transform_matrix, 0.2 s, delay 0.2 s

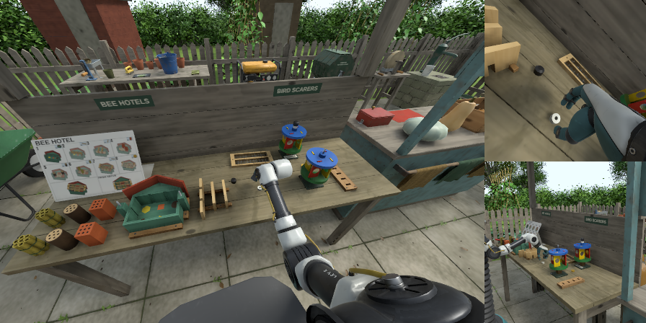R 556 -275 51, 0 1 -100, 100 8 0, 44, tips 15 17 124, 24 76 125, 7 76 125, -10 40 66, -21 39 59. Base. Camera 81 -28 689, 70 -22 -68, -30 -95 0
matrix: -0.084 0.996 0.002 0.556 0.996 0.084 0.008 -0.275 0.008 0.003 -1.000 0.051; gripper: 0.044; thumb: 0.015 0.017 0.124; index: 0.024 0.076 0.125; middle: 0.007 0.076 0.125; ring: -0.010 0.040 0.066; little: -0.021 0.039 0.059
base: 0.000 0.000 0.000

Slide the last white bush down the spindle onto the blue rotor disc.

matrix: -0.092 0.996 -0.001 0.556 0.996 0.092 0.001 -0.276 0.001 -0.001 -1.000 0.013; gripper: 0.029; thumb: 0.015 0.025 0.124; index: 0.024 0.067 0.125; middle: 0.007 0.067 0.125; ring: -0.010 0.040 0.065
